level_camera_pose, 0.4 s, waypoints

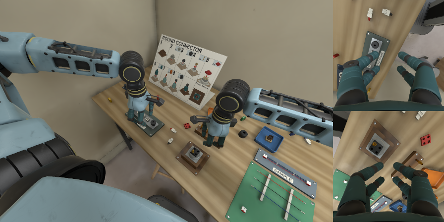R 166 443 233, -1 100 -1, 5 1 100, 19, tips 19 -18 132, 19 18 131, -19 17 131, -19 -17 131. L -94 410 312, 0 100 0, -35 0 -94, 40, tips 18 28 131, 19 -28 131, -19 -28 131, -19 28 131. Base. Camera 1357, 0 77 64, 100 0 0
R541611308499600499505501600019t500500500i500500500m500500500r500500500 L477602328500600500465500406040t500500500i500500500m500500500r500500500 B500500500

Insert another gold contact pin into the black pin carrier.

R558616321500600500521500598020 L476602328500600500465500406039
